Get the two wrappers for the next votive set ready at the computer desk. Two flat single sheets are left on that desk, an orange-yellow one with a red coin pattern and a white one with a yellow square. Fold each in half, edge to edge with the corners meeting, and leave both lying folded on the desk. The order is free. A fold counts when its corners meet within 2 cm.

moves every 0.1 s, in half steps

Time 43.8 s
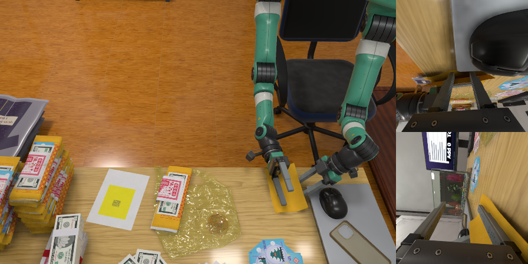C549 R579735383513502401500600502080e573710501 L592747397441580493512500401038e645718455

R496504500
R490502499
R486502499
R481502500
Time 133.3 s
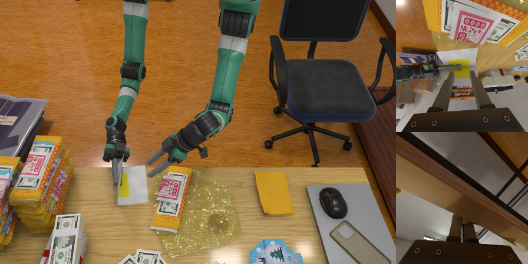C549 R445743400516501401583553514002e448722517 L471725403431572489515500401038e528715455

R509508506488502584500
R510510508488500584500
R510512508490500583500
R507516508489500582500
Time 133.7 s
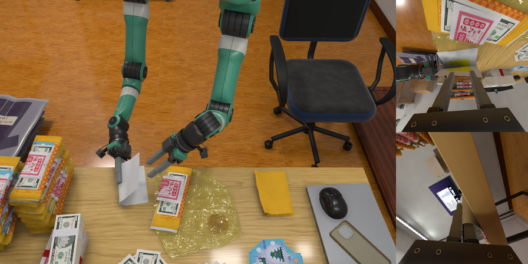C549 R447742400516500401548587508002e449723518 L471725402431572489515500401038e528715455

R505516509491500578500
R505516509490500569500
R503516510493502558500
R501514506497502537500
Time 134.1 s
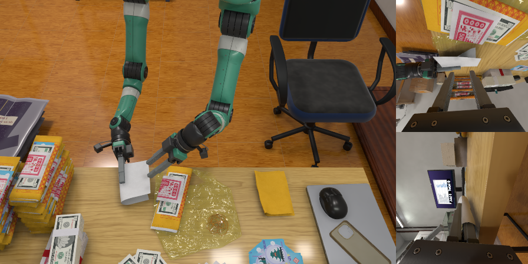C549 R449743401516499401508600501002e449723519 L471725402431572489515500401038e528715455

hold
R498510504503500505500
hold
R498508504503500501500
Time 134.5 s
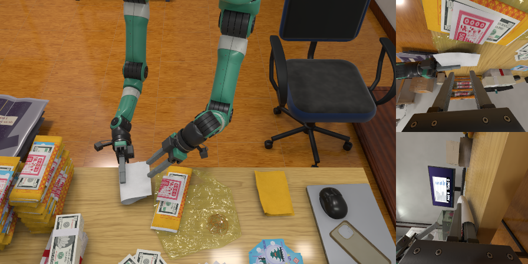C549 R449743401516500401500600500002e449723519 L471725402431572489515500401038e528715455

hold
hold
hold
hold
L480526498502500492500
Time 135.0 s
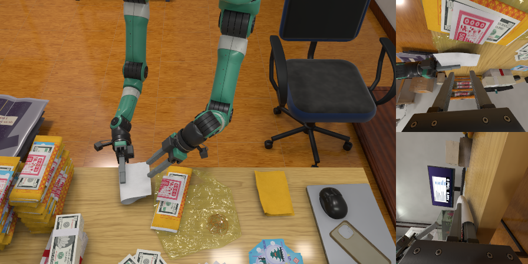C549 R449744401516500401499600500002e449723519 L471725402431572489515500401038e528715455

L459550494503500482500
L444568492503500475500
L442568493502500473500
L457564495502498480500
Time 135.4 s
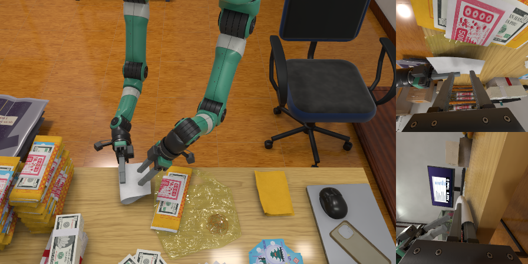C549 R449744401516501401499600500002e449723519 L462736401442581491515500401038e522713454

L473560498
L488554500
L496548500499500498500
L497538499
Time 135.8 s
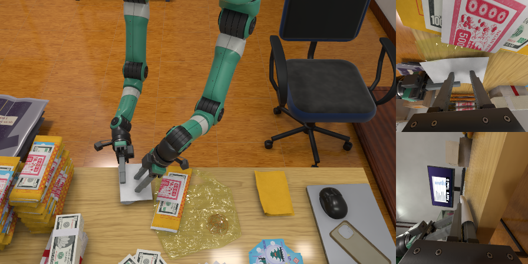C549 R449744401516501401499600500002e449723519 L460745401445583491516500401038e520713455

L497528499
L500518500
hold
hold
hold
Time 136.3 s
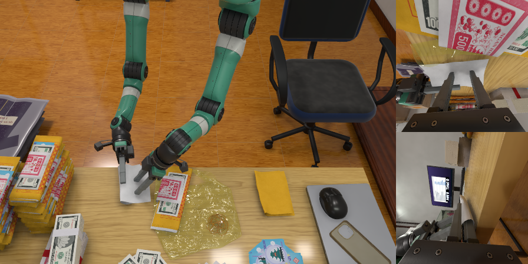C549 R449744401516501401499600501002e449723519 L459747400444583491515500401038e520714456

R498498501502500499511
R498494501
R498492501504500500500
R499494503
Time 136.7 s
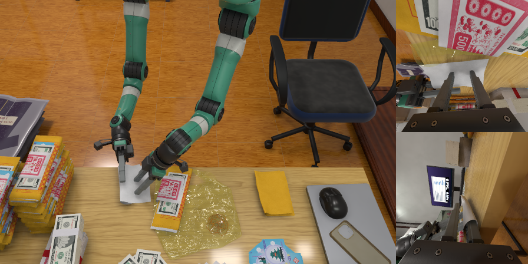C549 R449743401516502401499600502013e449723520 L459747400444582491515500401038e520714456

hold
R499496505
R497498518
R494500536
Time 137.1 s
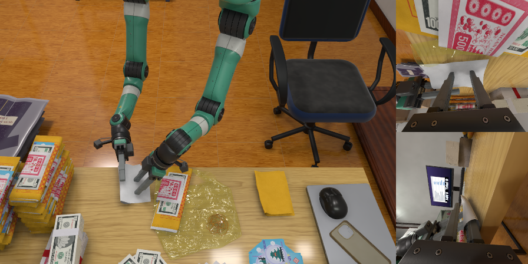C549 R449743402516503401499600503013e450724521 L459747400444582491515500401038e520714456

R491500562
R489500582
R486500593
R489500593
